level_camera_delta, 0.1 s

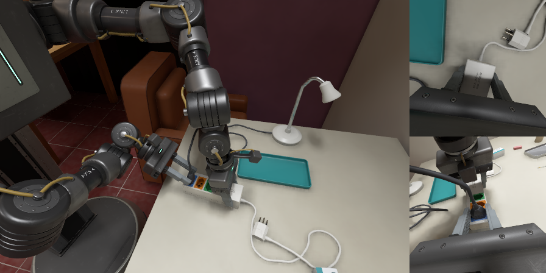R -52 503 386, 82 48 -30, -34 0 -94, 33. L 68 537 347, 25 96 -8, -31 0 -95, 56. Camera 569, -1 67 74, 100 2 0

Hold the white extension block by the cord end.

R501517499501499502467 L500500500500500500490
